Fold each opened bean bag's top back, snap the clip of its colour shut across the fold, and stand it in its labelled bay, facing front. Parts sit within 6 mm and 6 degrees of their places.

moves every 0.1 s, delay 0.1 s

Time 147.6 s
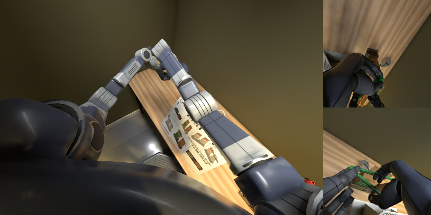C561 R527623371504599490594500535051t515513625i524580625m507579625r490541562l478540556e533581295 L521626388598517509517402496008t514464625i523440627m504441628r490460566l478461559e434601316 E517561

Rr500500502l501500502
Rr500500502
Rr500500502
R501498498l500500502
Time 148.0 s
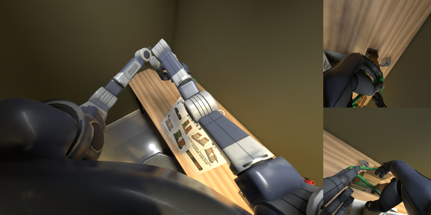C561 R527623371504599490594500535070t515504625i524589625m507590625r490541565l479539558e533581295 L521626388598517509517402496008t514464625i523440627m504441628r490460566l478461559e434601316 E517561

R501489499r500499501
R502479499r500499501
R508474496
R518474491500499500500
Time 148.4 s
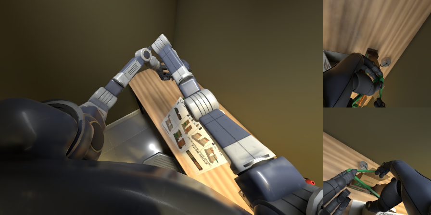C561 R528616371504599490594500535071t515504625i524589625m507590625r490540566l478539560e535580296 L521626388598517509517402496008t514464625i523440627m504441628r490460566l478461559e434601316 E517561

R532478484501498500500
R543483478502497499500
R548487474502496499500e532533487
R548490472502496500500e518534482
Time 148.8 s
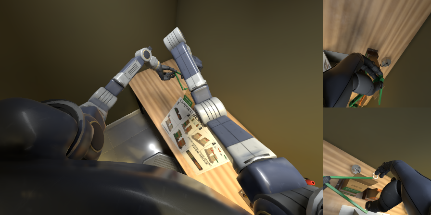C561 R544608363505600493592498539071t515504625i524589625m507590625r490540566l478539560e548593293 L521626388598517509517402496008t514464625i523440627m504441628r490460566l478461559e434601316 E517561

R546496470502496499500e514535477
R541504469503494498500
R528518471504493499500
R511532475504492499500
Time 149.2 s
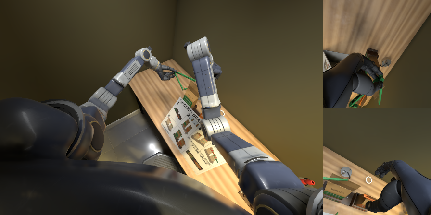C561 R561610351506600499588496547071t515504625i524589625m507590625r490540566l478539560e555608281 L521625388598517509517402496008t514464625i523440627m504441628r490460566l478461559e434601316 E517561

R491540483503493499500
R478542491503495499500
R475541497503496499500
R480537499502497499500
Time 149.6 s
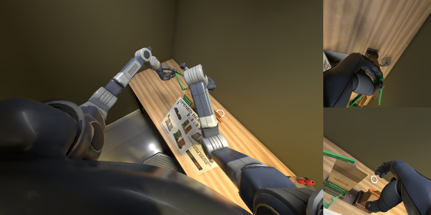C561 R554628347507600504584492554071t515504625i524589625m507590625r490540566l478539560e554619267 L521625388598517509517402496008t514464625i523440627m504441628r490460566l478461559e434601316 E517561

R492528501
R503519503
R511511505
R514505507
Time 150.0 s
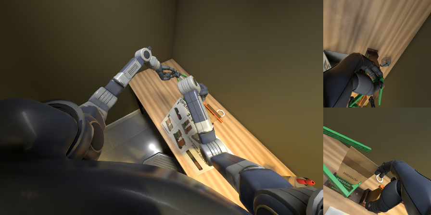C561 R554638349508600505583491555071t515504625i524589625m507590625r490540566l478539560e554621264 L521626388598517509517402496008t514464625i523440627m504441628r490460566l478461559e434601316 E517561

R514503507
R512505507
R510509506
R509511504
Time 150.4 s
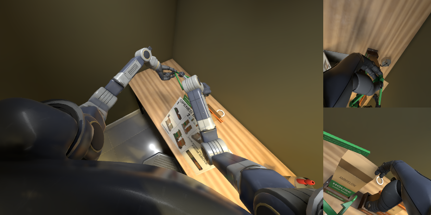C561 R559641353507600505583491555071t515504625i524589625m507590625r490540566l478539560e556620265 L521626388598517509517402496008t514464625i523440627m504441628r490460566l478461559e434601316 E517561

R506513502
R503515500 L502499499
R499515497 L508498502503499502500
R496514495 L516497506507498505500
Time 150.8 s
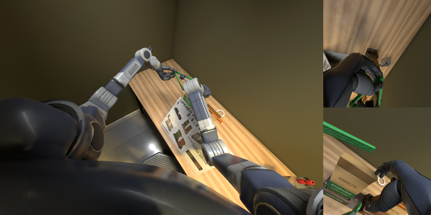C561 R561647353507600505583491555071t515504625i524589625m507590625r490540566l478539560e556621263 L522625389598518510518402495008t514464625i523440627m504441628r490460566l478461559e435600316 E517561

R494510494 L524497509511497507500
R493506494 L528497511512496507500
R495499496 L525497510511497507500e515488512
R498494497 L519497507509497506500
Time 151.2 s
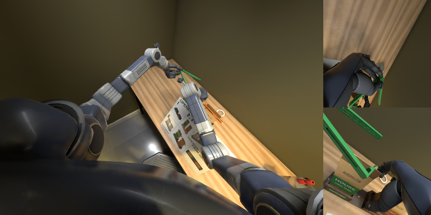C561 R558650351507600505583491555071t515504625i524589625m507590625r490540566l478539560e555622261 L533625395595527519530407479008t514464625i523440627m504441628r490460566l478461559e440596321 E517561

R499494498 L510498504505498503500
L503499500
hold
hold
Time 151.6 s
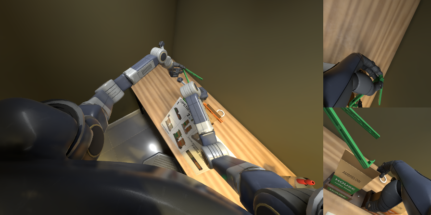C561 R557649351507600505583491555071t515504625i524589625m507590625r490540566l478539560e555622261 L535625395594527521532408477008t514464625i523440627m504441628r490460566l478461559e442595322 E517561

hold
hold
hold
R500499500 L499500499
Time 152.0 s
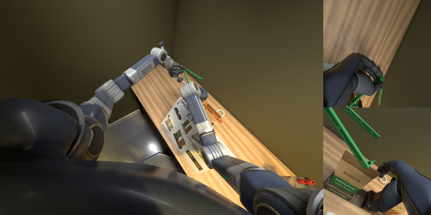C561 R557649351507600505583491555071t515504625i524589625m507590625r490540566l478539560e555622261 L535625395594527521532408477008t514464625i523440627m504441628r490460566l478461559e442595322 E517561

hold
hold
hold
hold
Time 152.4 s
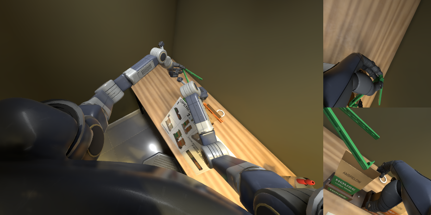C561 R557649352507600505583491555071t515504625i524589625m507590625r490540566l478539560e555622261 L535625396594527521532408477008t514464625i523440627m504441628r490460566l478461559e442595322 E517561

L502500497498498501500
L504502494495496502500
L508505488495497502500
L511508483497498502500
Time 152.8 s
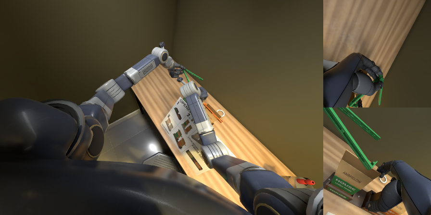C561 R557649352507600505583491555071t515504625i524589625m507590625r490540566l478539560e555622261 L536626393593530523535408483008t514464625i523440627m504441628r490460566l478461559e444595322 E517561

L513509480498499503500
L513510481
L509516485498500501500
L506521489497500500500e505505497
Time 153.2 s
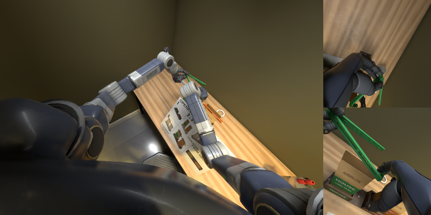C561 R557649352507600505583491555071t515504625i524589625m507590625r490540566l478539560e555622262 L541633386591534522537408487008t514464625i523440627m504441628r490460566l478461559e446598321 E517561

L504523493497499499500e505505497
L504523494496499498500e505507495
L502522494496499496500e505509494
L501519496496499495500
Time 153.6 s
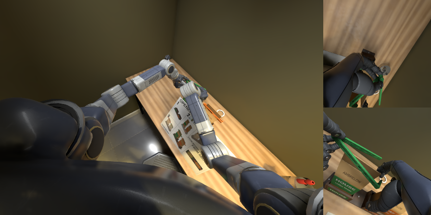C561 R557649352507600505583491555071t515504625i524589625m507590625r490540566l478539560e555622261 L543643384592532522534406492008t514464625i523440627m504441628r490460566l478461559e447601318 E517561

L500518497496499495500
L500517497496499494500
L500515496497499494500
L500512496498499495500
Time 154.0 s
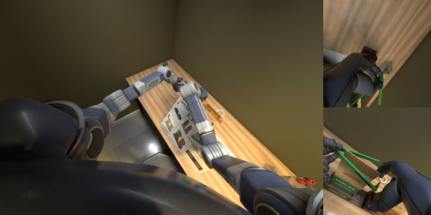C561 R557649352507600505583491555071t515504625i524589625m507590625r490540566l478539560e555622261 L543650383594525522526404498008t514464625i523440627m504441628r490460566l478461559e448605315 E517561

L501509495498500496500
L501506495499500496500
L500503497
hold
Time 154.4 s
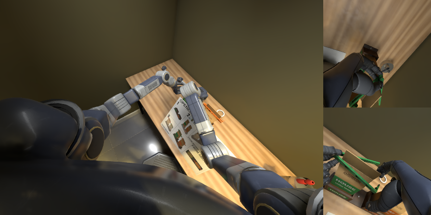C561 R557649352507600505583491555071t515504625i524589625m507590625r490540566l478539560e555622261 L544653382595520522521402499008t514464625i523440627m504441628r490460566l478461559e448608313 E517561

hold
L501499498
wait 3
L501498498
hold
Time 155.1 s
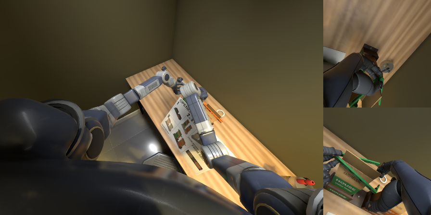C561 R557649352507600505583491555071t515504625i524589625m507590625r490540566l478539560e555622261 L544653382595521521521402499008t514464625i523440627m504441628r490460566l478461559e449608313 E517561

hold
hold
R503498505499500501500t500491500i500509500m500509500
R505496512498500503500t500484498i500514500m500517500
R507494517498500504500
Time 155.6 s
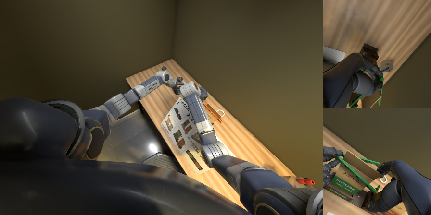C561 R558648354506600504583493555082t515498625i524595626m507595625r490540566l478539560e555620265 L544653382595521521521402499008t514464625i523440627m504441628r490460566l478461559e449608313 E517561

R508494518498501503500i500507499
R507495518498501503500
R505496516498500502500t500499500
R502498513499500501500
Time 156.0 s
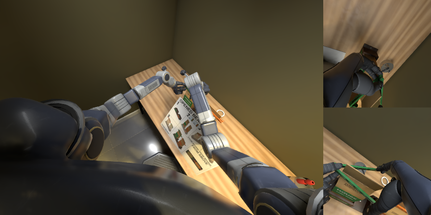C561 R561646362501600500584499555096t515488623i524604625m507606625r490540566l478539560e555615273 L544653382595521521521402499008t514464625i523440627m504441628r490460566l478461559e448608313 E517561

R499500510
R498501509
R498502509
R498507507
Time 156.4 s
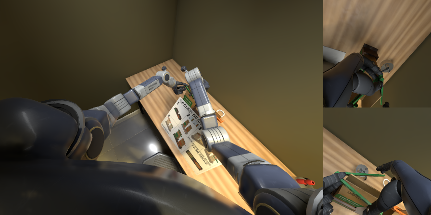C561 R560647367501600499584500555096t515488623i524604625m507606625r490540566l478539560e554612277 L544653382595521522521402499008t514464625i523440627m504441628r490460566l478461559e448608313 E517561

R499511503
R500513500 L500499498500498500500
R501512496 L501499498499497500500
R501507493 L502499497499496500500
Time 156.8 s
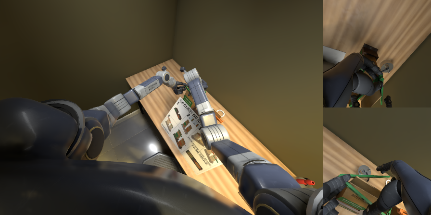C561 R560652368501600499584500555096t515488623i524604625m507606625r490540566l478539560e554612276 L544653382595521523521402500008t514464625i523440627m504441628r490460566l478461559e448608312 E517561

R501502491 L502499497500495501500
R501500490 L502499497500494501500
R502499490 L502499498500494500500
R502499490 L502499498500495500500e501499502
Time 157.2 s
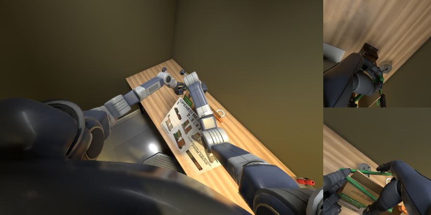C561 R560653365501600500584500555096t515488623i524604625m507607625r490540566l478539560e555615273 L545653382593522530522402503008t513464625i523440627m504441628r490460566l478461559e448609311 E517561

R501499491 L502499498499495500500
R501499491 L501499498499495501500
R501500492 L501500497500496501500
hold
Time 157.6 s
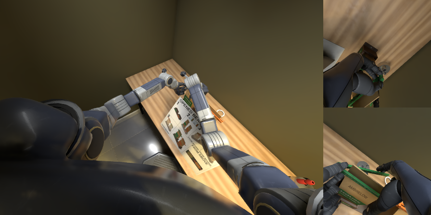C561 R561653362501600500584500555096t515488623i524604625m507607625r490540566l478539560e555617271 L545653382590523537522403505008t513464625i523440627m504441628r490460566l478461559e448609311 E517561

L500499499500499500500
R500499498 L500499499
hold
hold
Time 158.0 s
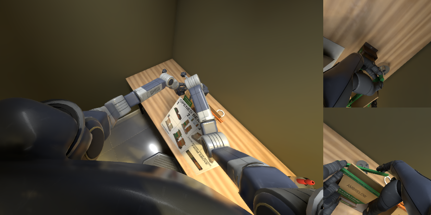C561 R561653361501600499584500555096t515488623i524604625m507607625r490540566l478539560e555617270 L545653382589523538523403505008t513464625i523440627m504441628r490460566l478461559e448609311 E517561

hold
hold
hold
L499500499
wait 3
